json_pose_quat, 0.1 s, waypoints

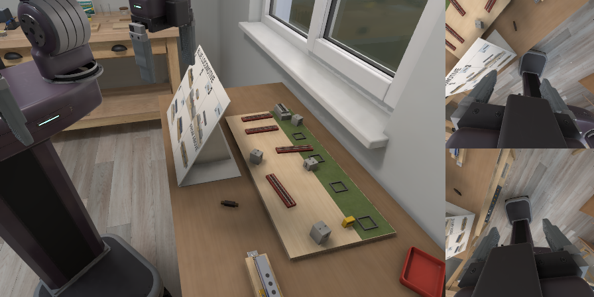R 342 -66 384, 0 0 -100, 0 -100 0, 94. L 329 252 381, 0 0 -100, 0 -100 0, 94. Base. Camera 697 -75 576, -46 62 -64, 80 60 1
{"right": {"position": [0.342, -0.066, 0.384], "rotation": [0.001, 1.000, 0.000, 0.000], "gripper": 0.094}, "left": {"position": [0.329, 0.252, 0.381], "rotation": [0.001, 1.000, 0.000, -0.001], "gripper": 0.094}, "base": [0.000, 0.000, 0.000]}

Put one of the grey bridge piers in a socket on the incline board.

{"right": {"position": [0.343, -0.068, 0.384]}, "left": {"position": [0.329, 0.251, 0.381], "rotation": [0.000, 1.000, 0.000, 0.000]}, "base": [0.004, 0.040, -0.168]}
